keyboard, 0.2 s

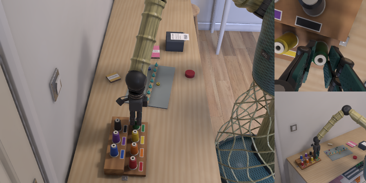R -3 1006 941, 0 100 0, 6 0 100, 25. Base. Camera 1080, 0 67 75, 100 0 0

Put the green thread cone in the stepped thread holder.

> f4 x3
